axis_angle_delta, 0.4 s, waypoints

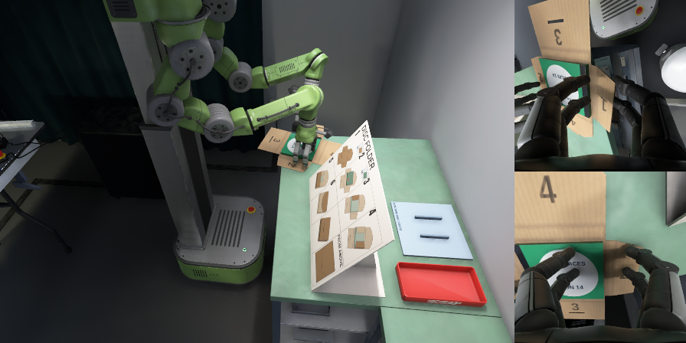R 404 -60 845, 0 3 -100, -29 -96 -3, 72, tips 18 -44 147, 18 44 147, -18 44 147, -18 -42 147. L 392 127 850, -14 -47 -87, 26 83 -49, 30, tips 18 24 146, 18 -22 147, -18 -22 147, -18 23 147. Base. Camera 370 -1000 1677, -11 70 -70, 99 12 -4

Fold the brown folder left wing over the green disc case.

right position: -0.2 -0.2 -0.9; rotation: -0.95 0.18 -0.27 1.8; gripper: 7.2; thumb: 0.0 0.0 0.0; index: 0.0 0.0 0.0; middle: 0.0 0.0 0.0; ring: 0.0 -0.9 0.2
left position: -0.9 -3.0 2.1; rotation: 0.87 -0.49 0.02 10.8; gripper: 2.9; thumb: 0.0 -0.1 0.0; index: 0.0 0.0 0.0; middle: 0.0 0.0 0.0; ring: 0.0 0.0 0.0
base: 0.0 0.0 0.0
